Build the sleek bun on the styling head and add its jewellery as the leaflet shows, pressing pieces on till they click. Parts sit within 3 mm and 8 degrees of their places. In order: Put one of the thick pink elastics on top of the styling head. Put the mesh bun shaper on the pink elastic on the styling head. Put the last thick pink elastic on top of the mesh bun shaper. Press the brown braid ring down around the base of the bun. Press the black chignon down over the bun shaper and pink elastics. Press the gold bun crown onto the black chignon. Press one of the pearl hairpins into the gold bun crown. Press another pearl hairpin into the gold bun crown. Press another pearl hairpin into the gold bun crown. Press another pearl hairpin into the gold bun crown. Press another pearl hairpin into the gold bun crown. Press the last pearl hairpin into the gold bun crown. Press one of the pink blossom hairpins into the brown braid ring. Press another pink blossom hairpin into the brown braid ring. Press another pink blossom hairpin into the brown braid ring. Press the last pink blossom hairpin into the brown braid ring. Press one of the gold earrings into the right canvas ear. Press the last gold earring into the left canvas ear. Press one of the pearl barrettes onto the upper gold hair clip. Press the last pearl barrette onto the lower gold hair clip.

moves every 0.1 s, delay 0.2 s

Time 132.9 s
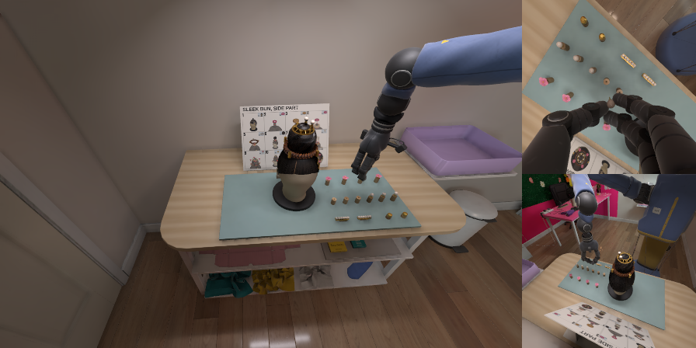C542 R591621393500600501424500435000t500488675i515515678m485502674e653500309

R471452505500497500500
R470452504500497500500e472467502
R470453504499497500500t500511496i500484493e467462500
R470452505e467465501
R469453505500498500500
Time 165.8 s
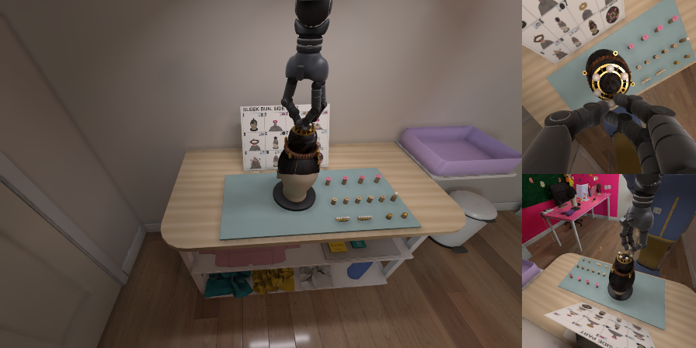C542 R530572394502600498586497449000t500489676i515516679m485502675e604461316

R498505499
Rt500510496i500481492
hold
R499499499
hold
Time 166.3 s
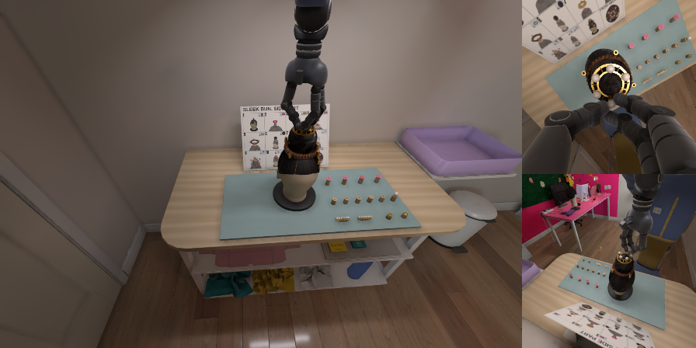C542 R530574394503600498586497449000t500489676i515516679m485502675e604463317

Rt500508496i500486494
Rt500503499i500495499m500499500
Rt500499500i500501500m500501500
Rt500498500i500502500m500503500
Rt500497500i500503500m500504500
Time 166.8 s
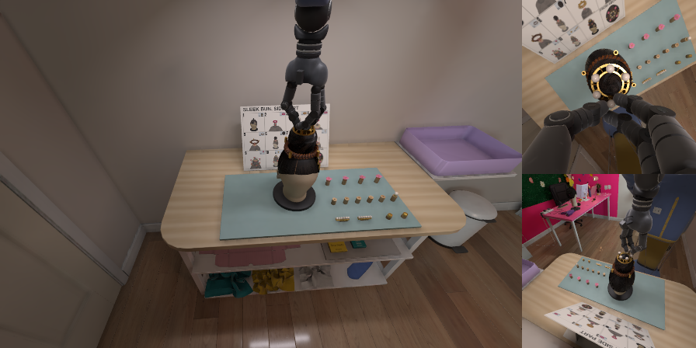C542 R530574394502600498586497449000t500488676i515516679m485502675e605463317

Rt500496500i500504500m500505500
Rt500495500i500504499m500510502
Rt500496500i500501499m500510502
Ri500497499m500508502
Rm500505502
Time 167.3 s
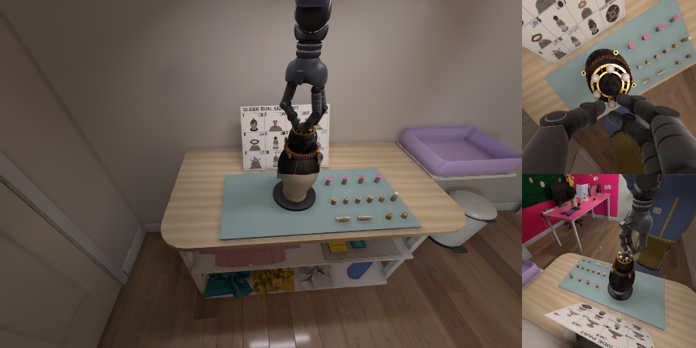C542 R530574394502600498586497449011t500483677i515521678m485510676e605463317

hold
R498497499m500502501
R498494499
R499492499e496496498
R499492499
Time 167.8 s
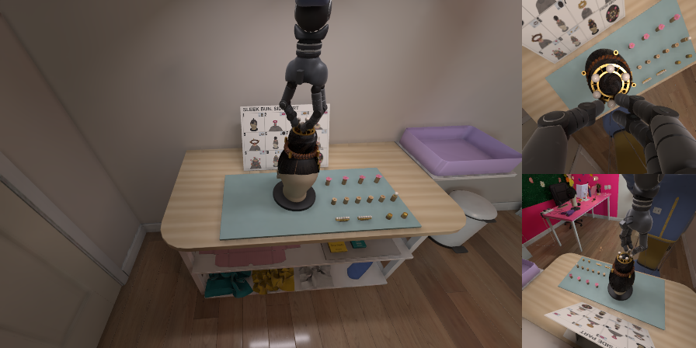C542 R530574393502600498586497449014t500481677i515518678m485517678e605463317

hold
hold
hold
hold
Rt500504500i500496500m500496500
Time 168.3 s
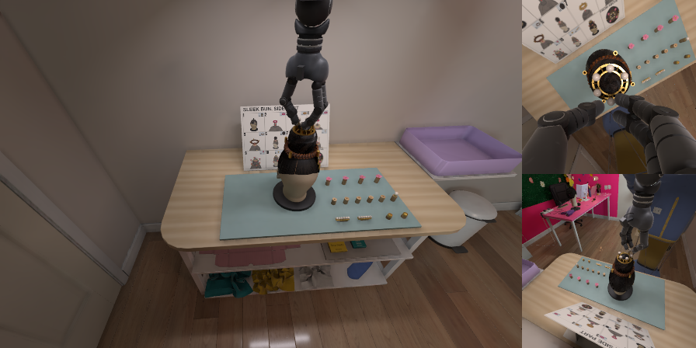C542 R530571394502600498586497449014t500481677i515518678m485517678e604461315

R499498498t500505500m500495500
R500498497t500505500i500496500m500495500
Rt500505500i500496500m500495500
Rt500505500i500496500m500495500
R499500499t500505500i500496500m500495500
R499501499t500501500i500499500m500499500
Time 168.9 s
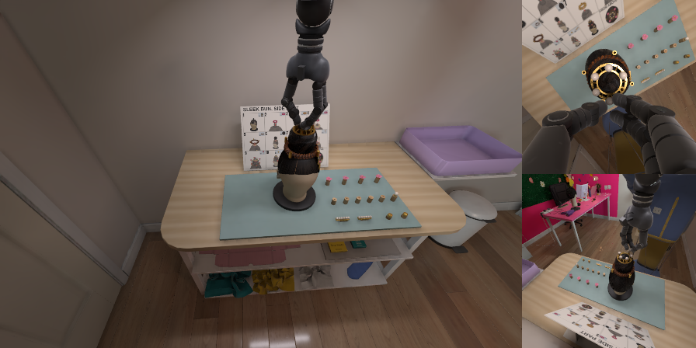C542 R531571393502600498586497449003t500487677i515513678m485512678e604461315

R499503499t500504498i500496498m500498498
R499504500t500505498i500494498m500496498
R499505500
R499506499
R499507499
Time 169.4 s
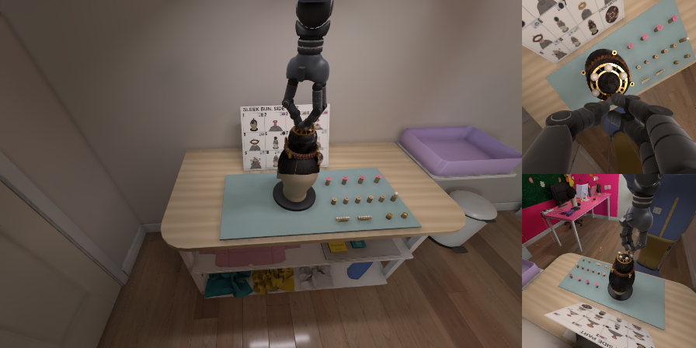C542 R531572393502600498586497449000t500490676i515512678m485507677e604461316

R499506499
R499505499
R499506498
hold
hold
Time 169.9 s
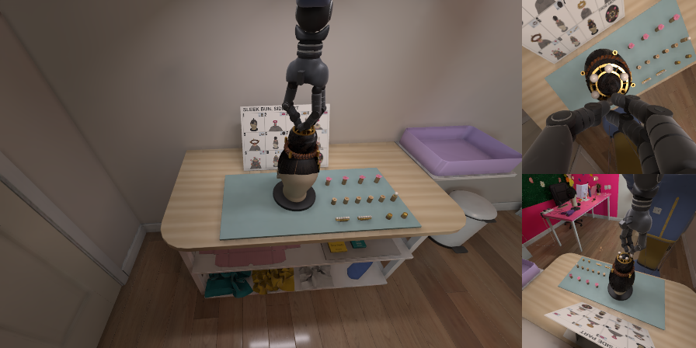C541 R531574393502600499586497449000t500491676i515512678m485505677e605462317

R500495499t500503499i500496499
R502484499499501500500t500501500i500498500m500499500
R509478499500502500500t500499500i500501500m500501500
R517478498500502500500t500492500i500508500m500508500
R529486498500503500500t500488500i500511500m500513501
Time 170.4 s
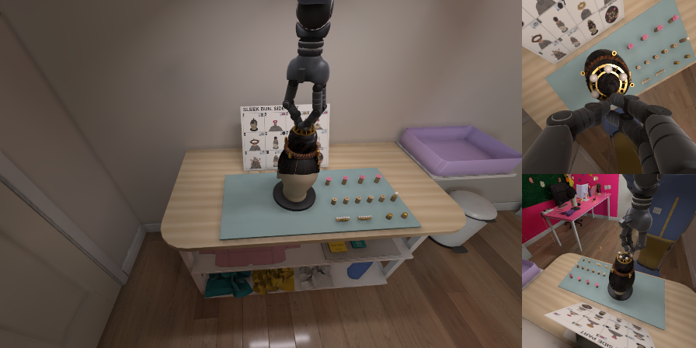C542 R531572393502600498585497448000t500491676i515510677m485506677e605461315

R539495499500504500500i500507500e522500487
R547507500500505500500m500508501
R551515500500506500500
R550524500500506499500
R548528499501506499500
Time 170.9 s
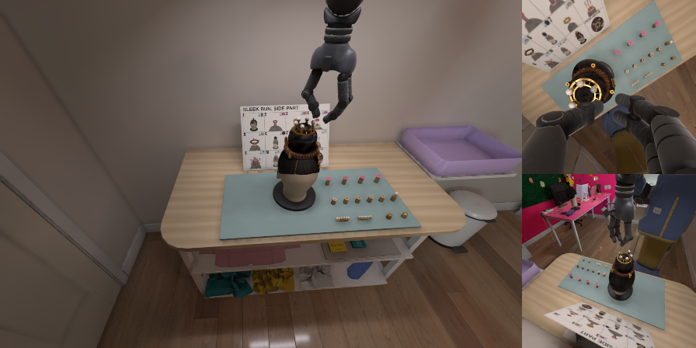C542 R548567393502600499582498443017t500479676i515519678m485518678e615460308

R545531499501507500500e532520495
R544532498501508500500
R543535498500508500500
R543536499500507499500
R543536499501507499500
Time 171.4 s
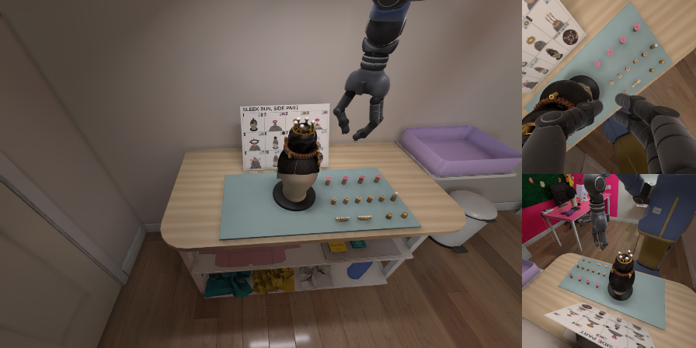C542 R574583393501600499574498433018t500479676i515519678m485520678e633469304

R542536498501508500500e527524494
R542536497501508500500e527526495
R542535498501507500500e533538496
R543535498501507500500e534541495
R543537498501507500500
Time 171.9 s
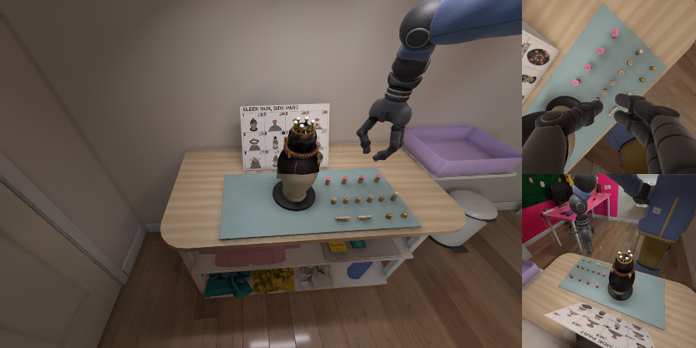C542 R597602393501600499564499424018t500479676i515519678m485520678e647482301

R543536498501507499500
R541536498501506499500e523535495
R537535498501506500500e524539494
R534537497500505500500e520536496
R526535498500504500500
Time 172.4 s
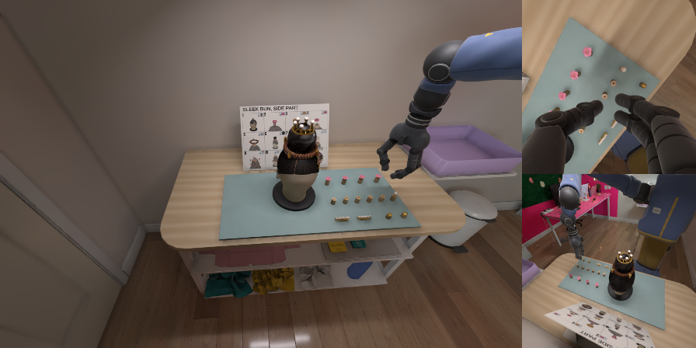C542 R619622393500600500555500416018t500479676i515519678m485520678e662500298

R516531499501503499500e511529501
R508526498501502499500e511532501
R503520498
R501511499501501500500
hold
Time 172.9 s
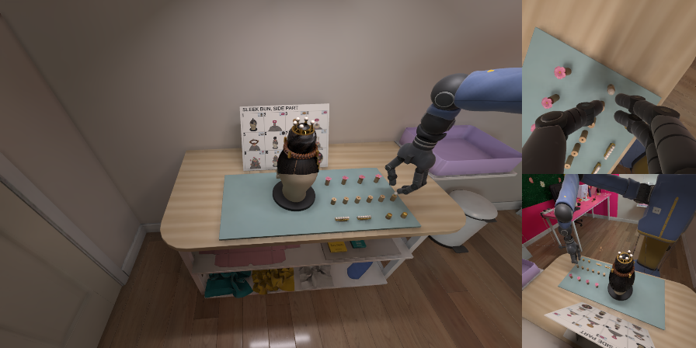C542 R632640392500600499549500413018t500479676i515519678m485520678e669516296

hold
hold
hold
hold
R500503500
R501507501
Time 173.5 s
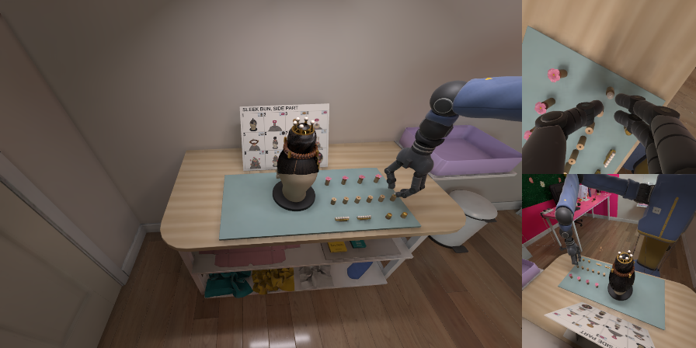C542 R632643392500600500548500412018t500479676i515519678m485520678e670519296

R501510501
R500509501500500499500
R499508500
R499507499
R499505499500500500500
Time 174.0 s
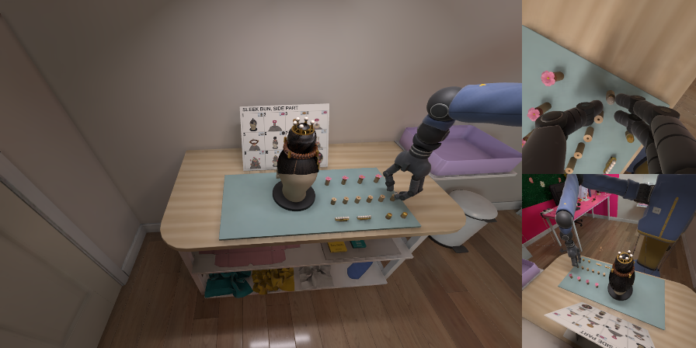C542 R633648393500600500548500412018t500479676i515519678m485520678e670521298

R499501499
hold
hold
hold
Rt500504500i500497500m500496500
Ri500496500
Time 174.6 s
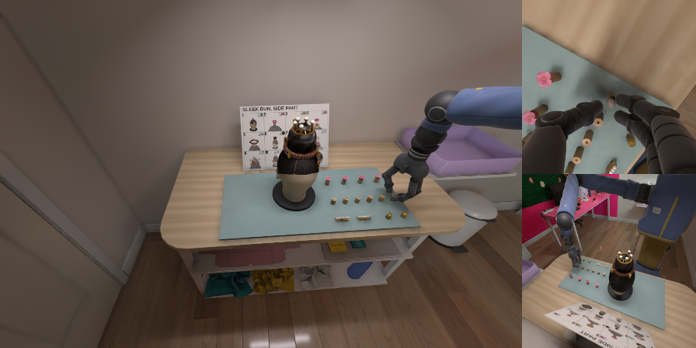C542 R633650393500600500548500412018t500479676i515519678m485520678e670522298

Rt500505500m500496500
Rt500505500i500496500m500495500
Rt500504500i500501500
Rt500505500m500495500
Rt500499500m500495500
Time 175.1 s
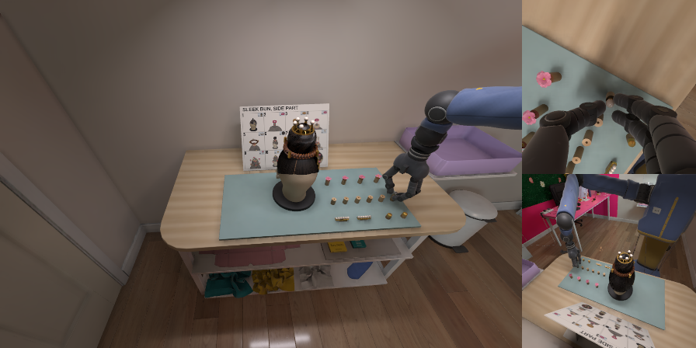C542 R633650393500600500548500412009t500484676i515516678m485515678e670522298

Rm500495500
Rt500501500m500500499
Rt500508497i500495498m500497498
Rt500514495i500491497m500494497
Rt500515493i500487495m500491496
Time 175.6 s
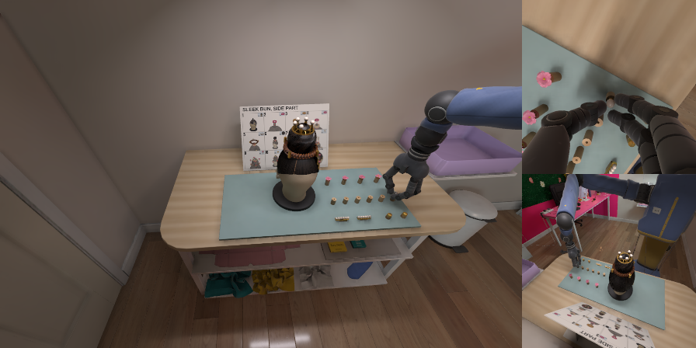C542 R633650393500600500548500412006t500485677i515518678m485509678e670522298

hold
Rt500512495i500486495
Rt500511495
hold
hold
R499488499
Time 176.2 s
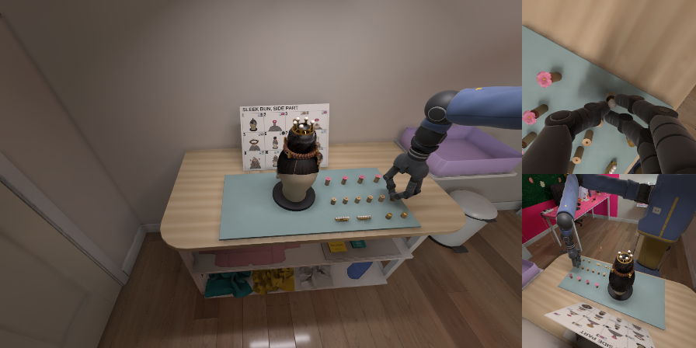C542 R633650393500600500548500412000t500491675i515518678m485503675e670522298

R499476499
R496464499
R491459500e495481498
R482456501e491478502
R473455503e488478505
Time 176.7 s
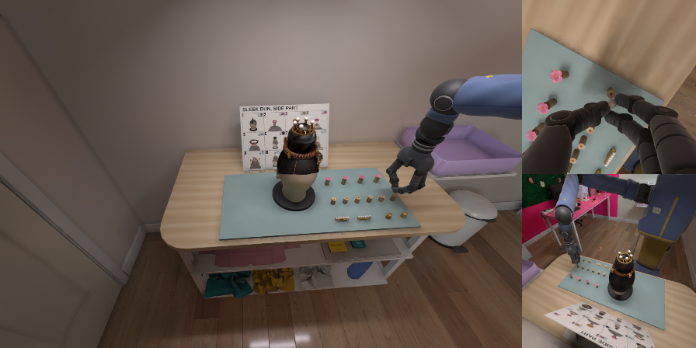C542 R632640392500600500548500412000t500491675i515518678m485503675e670519296

R466456503e486480508
R462458503e484480511
R460459502e483480512
R460461502e478472511
R460460502e474466510
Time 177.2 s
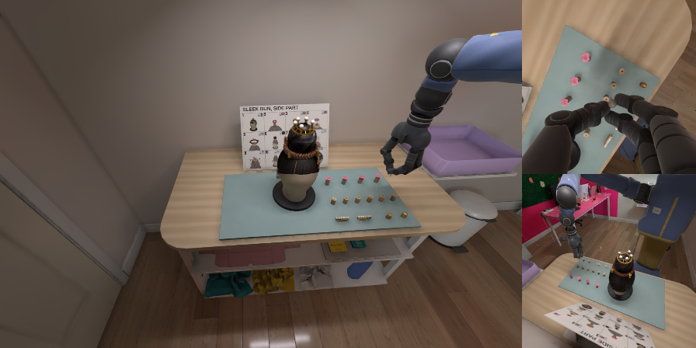C542 R617618394500600500548500412000t500491675i515518678m485503675e664506298

R460459502e475469509
R460460502e476474509
R460461502e471468507
R460460502e469466506
R460459502e472473506
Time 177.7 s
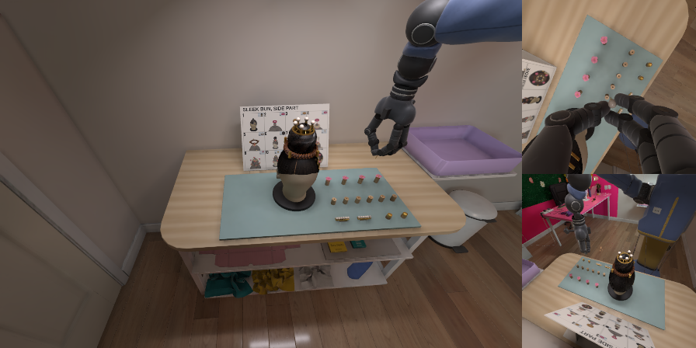C542 R594596395501600500548500412000t500491675i515518678m485503675e649486303

R460460502e474478506
R459461502e467470503
R459461502i500485494e465468502
R457461502e467475504
R457464502e470483507
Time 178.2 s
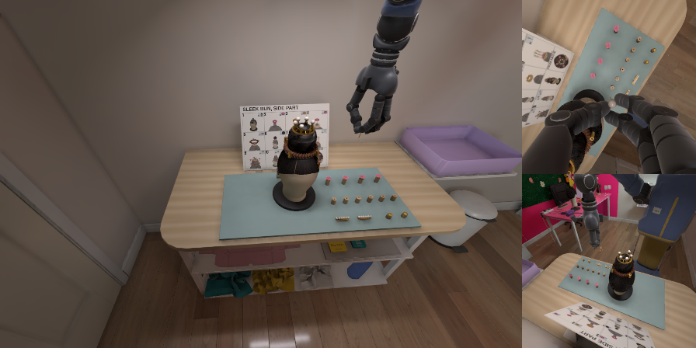C542 R576577397500600500548500412000t500491675i515518678m485503675e636473304

R456468502e465479505
R454472502500500501500e460475503
R451476502e462481505
R454486501
R459496502
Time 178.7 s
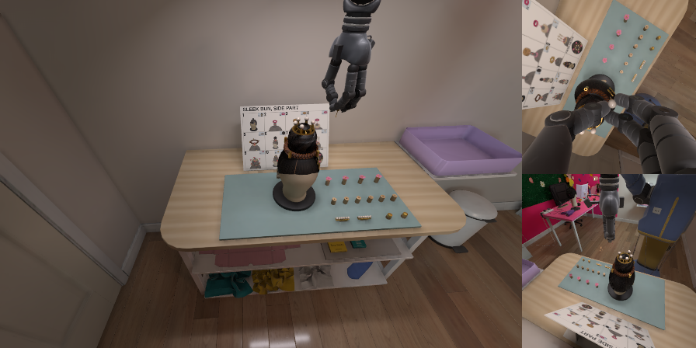C542 R553561398500600500548500412000t500491675i515518678m485503675e617459305

R467507501
R474514501
R485518500
R492517499
R497509498t500510496
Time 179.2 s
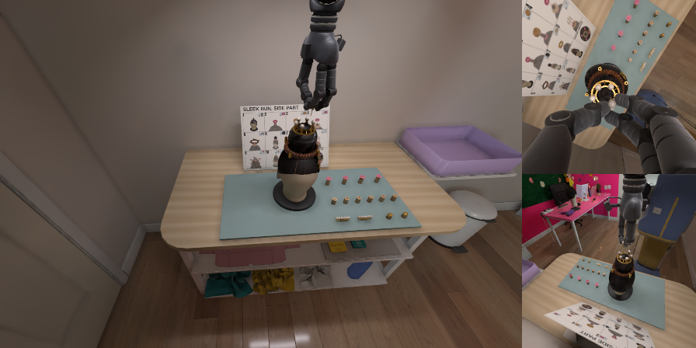C542 R536563399500600500548500412000t500491675i515518678m485503675e605458312

hold
hold
hold
hold
R499500498499500499500
R500500496
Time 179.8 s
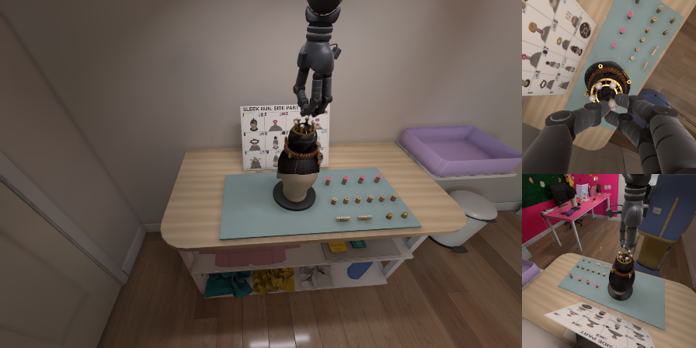C542 R535566399500600500548500412000t500491676i515518678m485503675e606460314

R500500495499500499500
R501500494498500499500
R501501494498500498500
R500502495498500498500
R500502496
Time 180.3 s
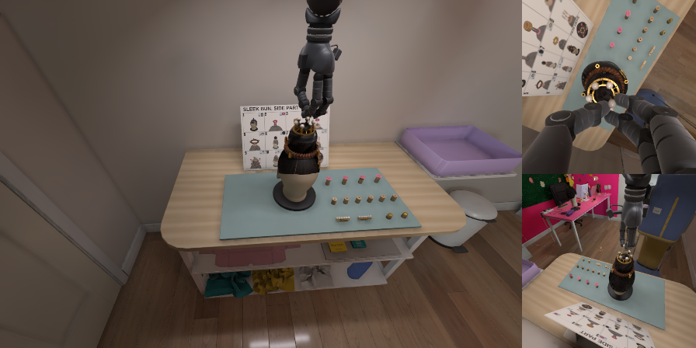C542 R536567397501600498548498412000t500491676i515518678m485503675e605460314

R500502496499500499500
R500503496499500499500i500484494
R499504497
R499504498
R499504499
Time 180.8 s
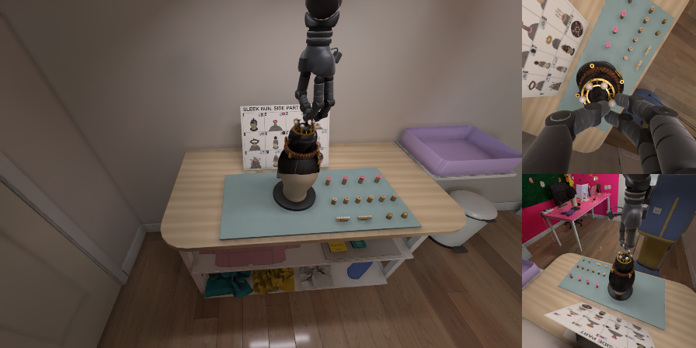C542 R536569396503600496548495412000t500491676i515517678m485503675e604460315

R499504499
R498504499e499502503
R498504499
R498504499
R499505499
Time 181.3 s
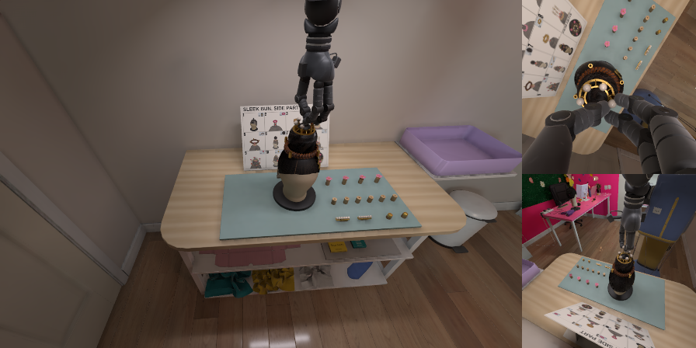C542 R537572395503600495548494412000t500491676i515517678m485503675e604461315

R499505499
R499499499
hold
hold
hold
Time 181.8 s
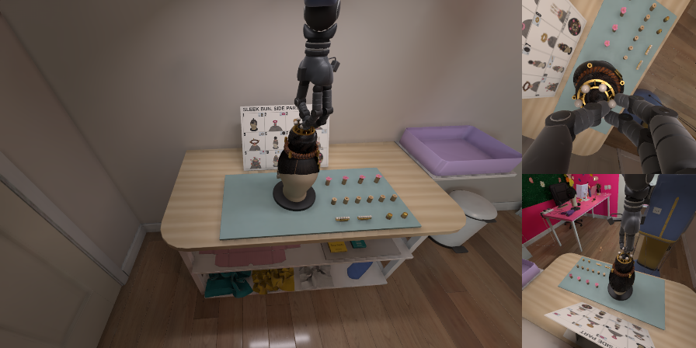C542 R537573395503600495548494412000t500490676i515517678m485503675e605462316

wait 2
Rt500508497i500486495
Rt500504499i500494498m500498500
Rt500499500i500501500m500501500
Rt500498500i500502500m500502500
Rt500497500i500503500m500504500
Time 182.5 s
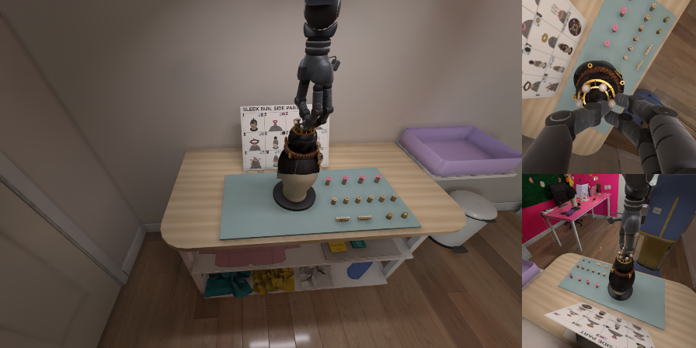C542 R537573395503600495548494412000t500490676i515517678m485503675e605462316

Rt500496500i500503500m500505500
hold
Rt500496500i500501500m500506501
Rt500496500i500498500m500507502
R499496499i500496499m500507502
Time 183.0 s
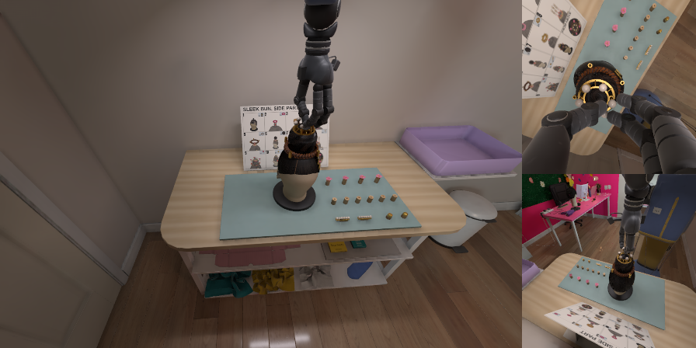C542 R537573395503600495548494412007t500485676i515522678m485508675e605462316

R499494499i500496500m500505502
R498492499t500499500
R498491499m500502501
hold
R499497499
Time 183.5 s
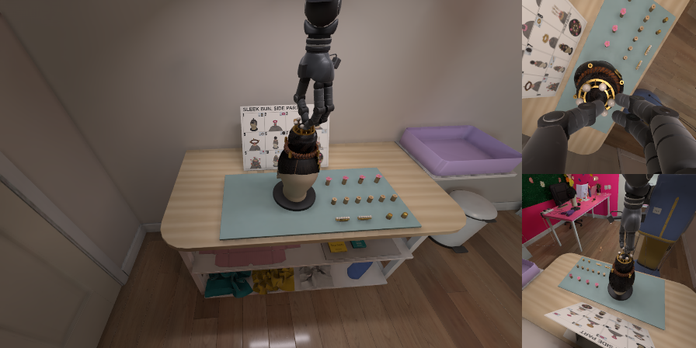C542 R537571395503600495548494412013t500481676i515518678m485516677e605461315

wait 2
Rt500502500i500497500m500498500
R499499498t500504500i500495500m500496500
R500500497i500495500m500495500
Rt500504500i500494500m500495500
R499499498t500504500i500494500m500495500
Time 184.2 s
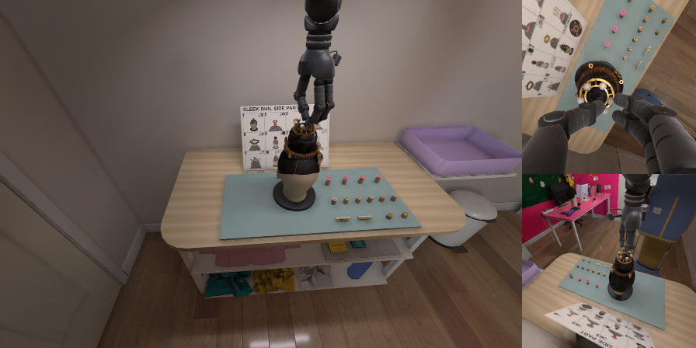C542 R537570395503600495548494412010t500483676i515516678m485516678e604460315

R498499499t500504500i500494500m500495500
R498501499t500499500i500499499m500498500
R499503499t500504498i500496498m500498499
R500503498
R500504498t500505499i500495499m500498499
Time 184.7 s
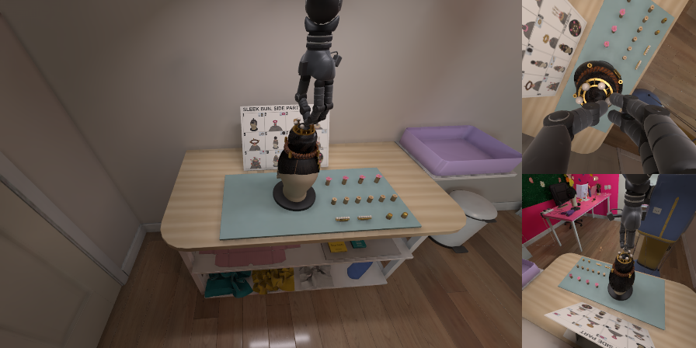C542 R537571395503600495548494412000t500487677i515510679m485509678e605461315

R499504499i500495498
R499505499i500494498
R499506499
R499507499
R498506499
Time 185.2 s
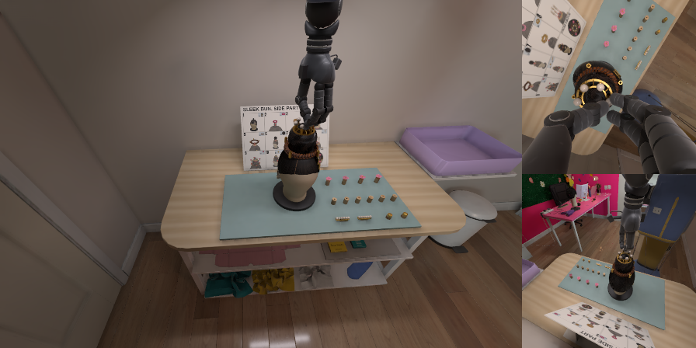C541 R537572395503600495548494412000t500489676i515510678m485507677e606462315

R498504499
R498506499
hold
hold
R499498499
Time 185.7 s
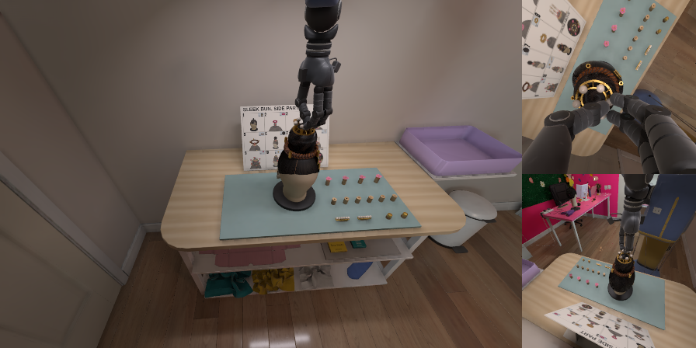C541 R537574395504600496548494412000t500490676i515511678m485507677e606463317

R499489498
R499482498
R498478498t500503499m500499500
R498480499t500503499i500497499m500498499
R498485499t500504498i500496499m500497499
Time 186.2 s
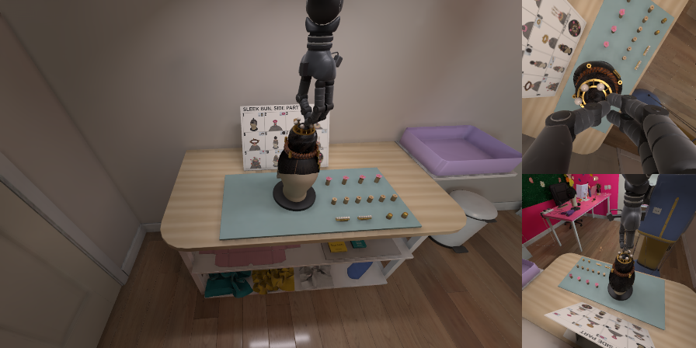C542 R537569394503600495548494412000t500491675i515506677m485507677e605461314

R498491499t500504498m500496499
Rt500505498i500495498m500496499
Rt500505498i500495498m500496499
Rt500504499i500496499m500497499
Rt500501500i500499500m500501500
Rt500489505i500511505m500512505
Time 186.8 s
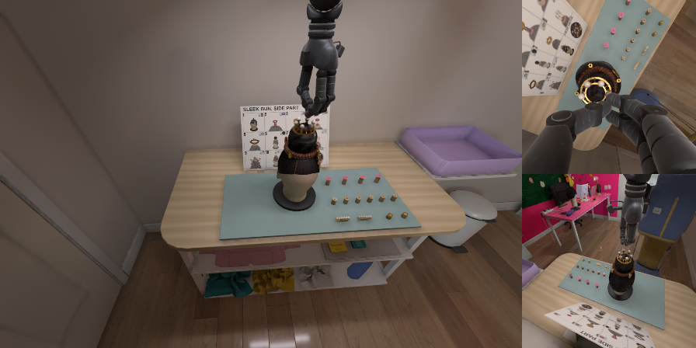C542 R537565394503600495548494412000t500492675i515504677m485505677e604458313

Rt500466510i500536509m500536509
Rt500436506i500562506m500561506
Rt500436499i500567498m500563499
Ri500546494
Rt500475493i500527493m500528493
Rt500489496i500514495m500516495
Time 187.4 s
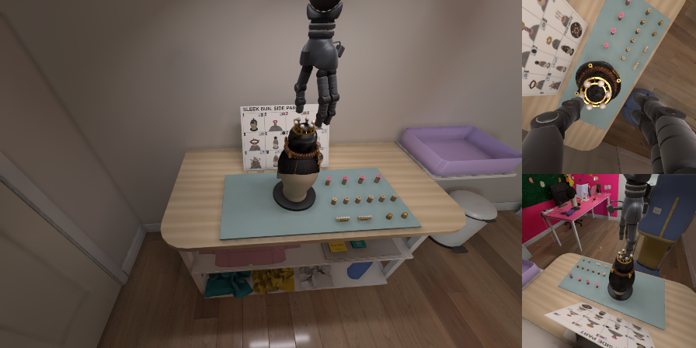C542 R537565394503600495548494412105t500434684i515561686m485561686e604458313

Rt500492497
R499497500t500500498i500499498m500499498
R501490501t500510499i500489500m500489500e495495497
R504482502500501500500i500489499e493491494
R510482505500502500500t500511499i500489499m500489499e492488492
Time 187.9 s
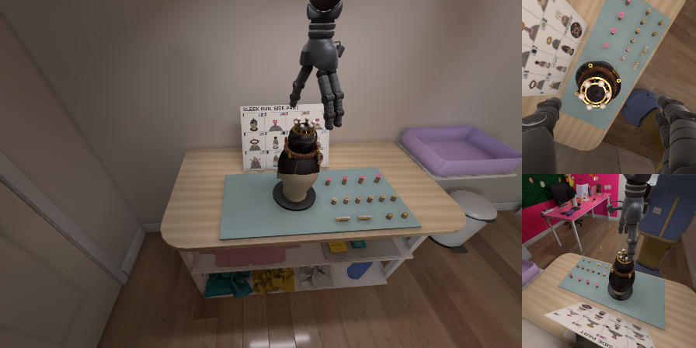C542 R537564394503600495548494412152t500410677i515588678m485589679e604458313

R518489510500502500500t500508499i500489499m500490499e491489492
R525500514500503500500t500507499i500488500m500490499e496497498
R530511517500504499500t500506500i500487500m500488500e505508506
R531524517500505499500t500506500i500487500m500488500e512517514
R530535517500506500500t500507500i500487500m500487500e520527520
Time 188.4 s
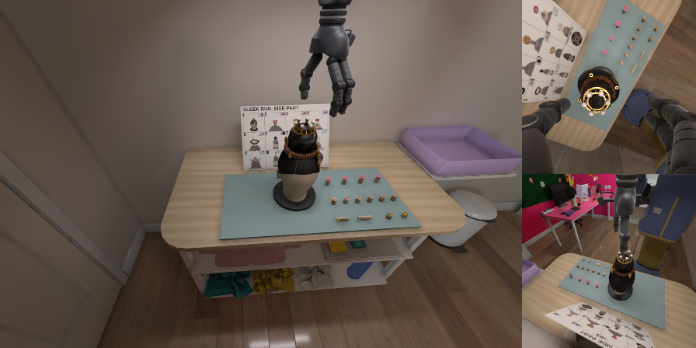C541 R545559399503600495545494411121t500426676i515569678m485570678e601453308

R526543514500506499500t500508500i500487500m500488500e522533523
R522547512500507499500t500509500i500487497m500488500e519534522
R517549510500507499500t500509500i500488491m500488494e515532521
R515552508500508499500t500510500i500487484m500488489e514533521
R513551507500508499500t500510500i500488486m500487483e514533520
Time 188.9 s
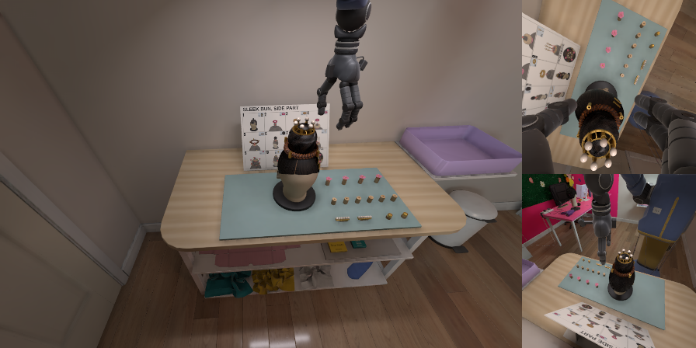C542 R560578407503600493535493407090t500437676i515549677m485552678e610466317

R512553507500508500500t500510499i500489492m500488488e512535520
R511553507500507500500t500512491i500490497m500489493
R510553506500507499500t500512486i500494499m500491498
R509553506501507499500t500512484i500496499e513543520
R508553506501507499500t500511490i500498500
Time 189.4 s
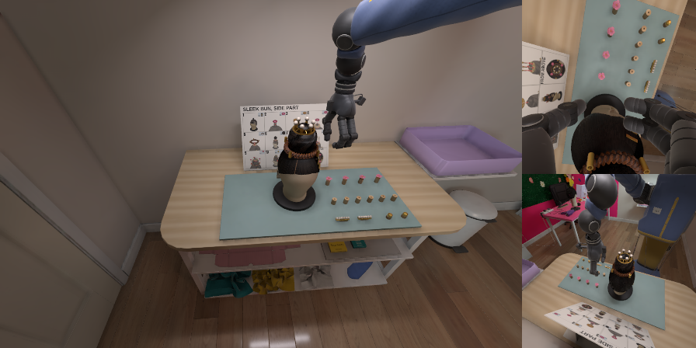C542 R567606412503600491522491403054t500454674i515529661m485531661e616482327

R508551506500506499500t500508496e512547518
R507547506500505499500t500506499e511548517
R505541504500504500500t500505500
R503534502501503500500t500501499i500496499m500496499
R500527500501502500500t500502500i500499500m500499500
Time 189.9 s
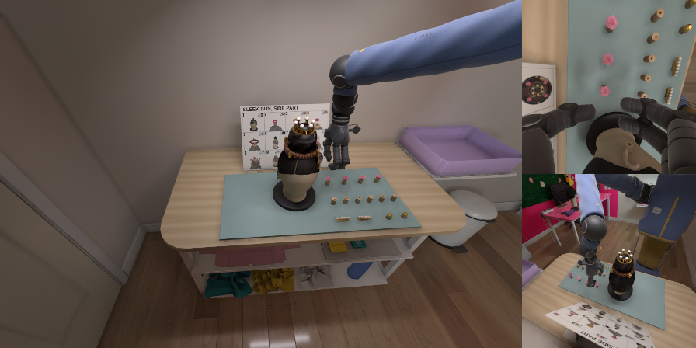C542 R572634415503599490510490401033t500470659i515525660m485525660e621504336

R499520500i500501500
R499511500i500502500
R499503500500501499500i500501500m500501500
hold
R499498499
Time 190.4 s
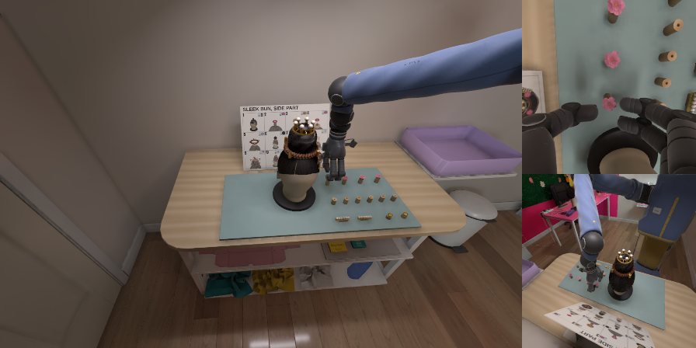C542 R573648416502599490507490401029t500473658i515525660m485524660e623514339

R500499499
R500502499
R500506500
R500508500501500500500
R500507500
